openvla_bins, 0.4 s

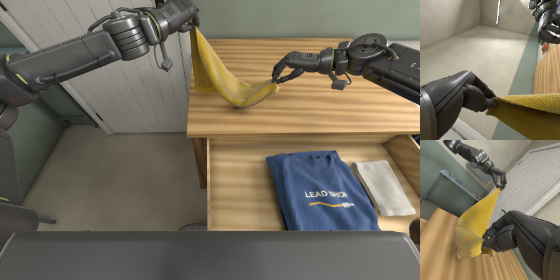R 209 -190 511, -41 31 86, -81 -56 -19, 0, tips 12 32 105, 19 44 106, 3 43 107, -11 38 102, -23 40 92. L -41 -318 446, 32 -35 88, -67 58 47, 0, tips 12 -33 105, 17 -43 106, 4 -41 106, -11 -38 102, -23 -40 92. Base. Head 0 57. Camera 636, 0 -54 -84

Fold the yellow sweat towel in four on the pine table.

131 125 97 136 114 140 0 128 128 128 128 128 128 128 128 128 128 128 128 128 128 128 94 156 117 110 155 129 0 128 128 128 128 128 128 128 128 128 128 128 128 128 128 128 128 128 128 128 128
